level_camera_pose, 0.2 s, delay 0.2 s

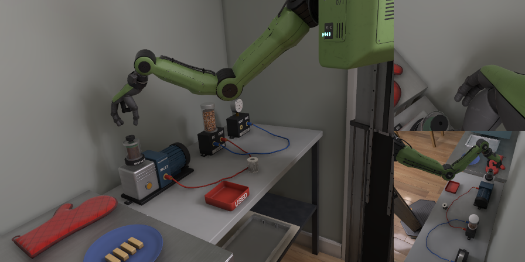R -280 273 996, 0 100 0, -93 0 37, 48, tips 15 15 124, 23 78 125, 6 79 125, -10 40 66. Base. Camera 560, -4 32 95, 99 13 0
R430568499500600500407500537048t500500500i500500500m500500500r500500500 B500500500

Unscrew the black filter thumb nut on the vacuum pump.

R430578497481596480423498563048r500500499
